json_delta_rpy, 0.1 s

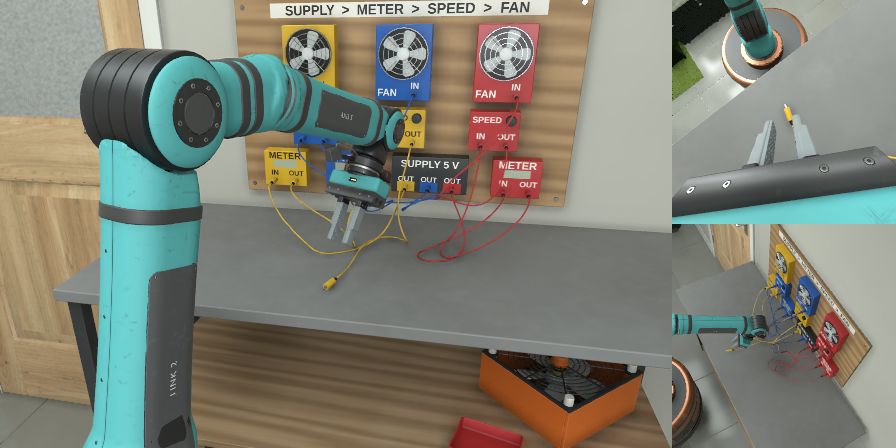R 594 59 96, -55 3 -83, 7 100 0, 24. Camera -182 -471 499, 76 53 -37, 57 -82 -2

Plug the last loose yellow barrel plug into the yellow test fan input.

{"arm": {"position": {"x": -2.5, "y": 1.1, "z": -8.4}, "rotation": {"roll": 0.5, "pitch": 1.0, "yaw": 0.1}}}
